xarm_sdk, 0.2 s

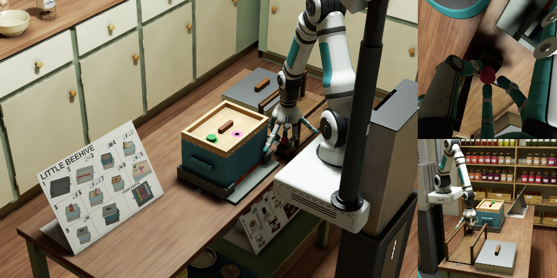R 373 -213 61, 0 0 -100, 92 -38 0, 35, tips 0 -25 147, 110 -36 132, 15 21 147, -15 20 147, -111 -36 131. Base. Camera -608 1546 1488, 49 -65 -58, -80 -60 0
arm.set_servo_cartesian([373.4, -213.0, 61.4, 180.0, 0.1, 67.4])
arm.set_gripper_position(187)
arm.move_thumb(0.0, -25.4, 146.7)
arm.move_index(110.3, -35.8, 131.6)
arm.move_middle(14.9, 20.6, 146.8)
arm.move_ring(-14.9, 20.5, 147.1)
arm.move_little(-111.3, -36.3, 130.6)
base.move(0.0, 0.0, 0.0)

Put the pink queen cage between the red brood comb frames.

arm.set_servo_cartesian([373.4, -213.0, 61.5, 179.9, 0.1, 67.4])
arm.set_gripper_position(143)
arm.move_thumb(0.0, -20.4, 146.7)
arm.move_index(112.9, -36.7, 128.9)
arm.move_middle(11.9, 16.6, 146.8)
arm.move_ring(-11.0, 15.5, 147.1)
arm.move_little(-113.0, -37.1, 129.4)
base.move(0.0, -0.1, 0.0)
